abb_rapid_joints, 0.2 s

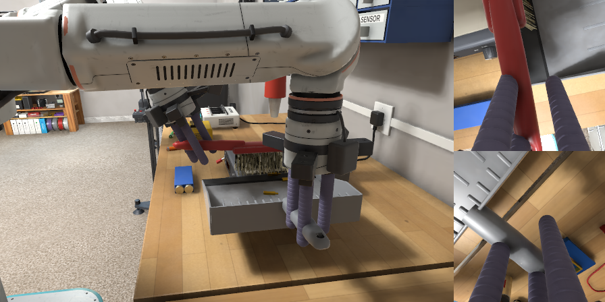R joints 88 44 95 47 49 110 57, 755 -497 106, 0 -3 -100, 100 0 0, 34. L joints 110 -15 65 70 -65 -77 106, 631 -247 130, 43 -2 -90, -3 -100 1, 34. Torso joints 762. Camera 597 -852 357, 13 93 -34, 99 -14 -1
T_ROB_R: MoveAbsJ [87.5,44.2,94.6,47.5,49.2,110.5,57.4], vmax, fine, tool0;
T_ROB_R: g_MoveTo 33.6;
T_ROB_L: MoveAbsJ [110.2,-15.1,65.4,70.4,-65.3,-76.9,106.4], vmax, fine, tool0;
T_ROB_L: g_MoveTo 33.7;
Set_torso [762.1];

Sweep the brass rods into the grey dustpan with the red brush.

T_ROB_R: MoveAbsJ [87.5,44.3,94.6,47.6,49.2,110.4,57.5], vmax, fine, tool0;
T_ROB_R: g_MoveTo 24.1;
T_ROB_L: MoveAbsJ [112.5,-8.3,64.3,79.8,-67.8,-75.9,109.9], vmax, fine, tool0;
T_ROB_L: g_MoveTo 24.2;
